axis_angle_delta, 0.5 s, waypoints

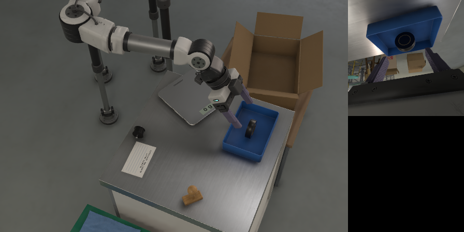R 843 238 830, 37 46 -81, -78 62 0, 85. Camera 1574 -100 1885, -58 11 -80, 23 97 -4

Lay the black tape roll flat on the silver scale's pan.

position: 0.4 0.6 -1.9; rotation: -0.04 0.79 -0.61 0.2
